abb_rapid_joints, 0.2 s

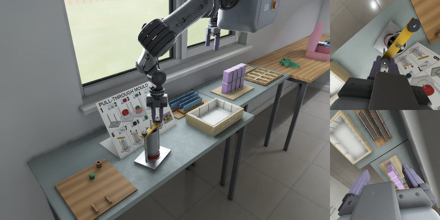R joints 87 54 -101 141 -83 -12 116, 289 -224 375, 0 0 -100, 86 -50 0, 94. L joints -3 76 -42 117 -63 -37 -118, 199 423 185, -9 13 -99, 82 58 0, 24. Torso joints 684. Base. Camera -438 1136 799, 55 -66 -51, -78 -63 -2
T_ROB_R: MoveAbsJ [87.2,54.3,-101.2,141.0,-82.7,-11.7,116.4], vmax, fine, tool0;
T_ROB_R: g_MoveTo 94.0;
T_ROB_L: MoveAbsJ [-3.5,76.1,-41.7,117.3,-63.4,-36.8,-117.7], vmax, fine, tool0;
T_ROB_L: g_MoveTo 24.0;
Set_torso [684.1];
Set_base [0.0,0.0,0.0];

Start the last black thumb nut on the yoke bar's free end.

T_ROB_L: MoveAbsJ [-4.6,78.7,-44.9,120.0,-55.2,-40.8,-147.0], vmax, fine, tool0;
T_ROB_L: g_MoveTo 14.3;
